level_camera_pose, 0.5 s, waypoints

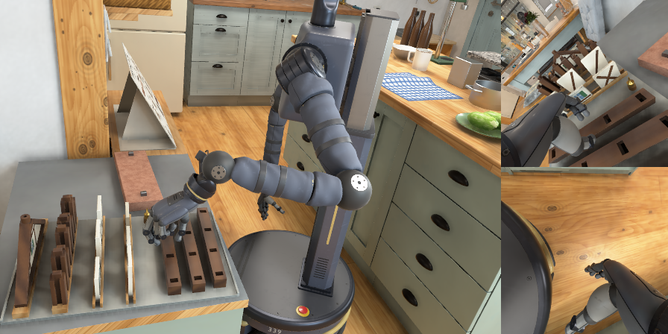R 235 1125 1623, 60 74 -31, -61 67 44, 96, tips 15 -12 123, 21 106 124, 4 106 125, -13 107 122, -28 104 102. L -120 656 812, 0 100 0, 96 0 27, 35, tips 15 -22 124, 24 -72 125, 6 -71 125, -10 -40 66, -22 -39 60. Base. Camera 1413, 6 48 88, 99 -12 0
R559781656560574469439567544096t500500500i500500500m500500500r500500500l500500500 L470664453500600500596500527035t500500500i500500500m500500500r500500500l500500500 B500500500

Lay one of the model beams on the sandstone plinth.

L470669453500600500596500527011t500494500i500509500m500505500r499500500
